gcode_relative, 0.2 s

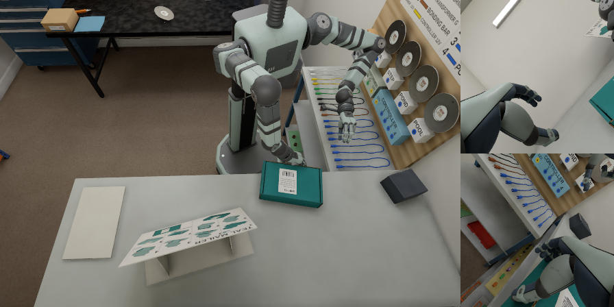R 443 -69 898, -1 -1 -100, 36 93 -1, 70, tips 13 -2 105, 18 80 105, 3 81 105, -10 81 102. L 496 115 1049, 63 -40 -67, -56 36 -74, 53, tips 12 -7 104, 20 -72 105, 5 -72 105, -8 -34 55. Base. Camera 774 -554 1874, -45 23 -86, 45 89 0

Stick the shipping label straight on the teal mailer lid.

T1 G91 G1 X11.1 Y-20.5 Z-0.3 A0.0 B0.1 C6.5 S71.0
T1 M100 (ring) 0.3 1.1 -0.1
T2 G91 G1 X-0.1 Y-0.1 Z-0.4 A0.0 B0.0 C0.0 S52.9
